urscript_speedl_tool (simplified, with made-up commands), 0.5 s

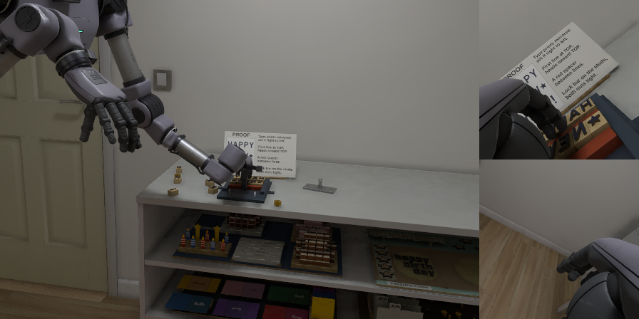R -242 213 900, 0 100 0, 91 0 -42, 96, tips 15 -12 123, 26 105 124, 5 106 125, -16 106 122, -40 102 103. L 41 519 1636, 8 90 43, -17 43 -89, 44, tips 15 -17 124, 23 -76 125, 5 -76 126, -11 -40 66, -27 -37 60. Base. Camera 558, 1 26 97, 100 -4 0

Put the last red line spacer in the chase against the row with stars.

right: speedl(in_tool([0.000, 0.000, 0.000, 0.00, 0.00, 0.00]), a=5)
right: rq_move(0)
right: set_thumb([0.000, 0.000, 0.000])
right: set_index([0.000, 0.000, 0.000])
right: set_middle([0.000, 0.000, 0.000])
right: set_ring([0.000, 0.000, 0.000])
right: set_little([0.000, 0.000, 0.000])
left: speedl(in_tool([0.001, -0.008, 0.003, 0.00, 0.00, 0.00]), a=5)
left: rq_move(137)
left: set_thumb([-0.002, -0.001, 0.000])
left: set_index([0.000, 0.000, 0.000])
left: set_middle([0.000, 0.000, 0.000])
left: set_ring([0.000, 0.000, 0.000])
left: set_little([0.000, 0.000, 0.000])
set_base([0.000, 0.000, 0.000])
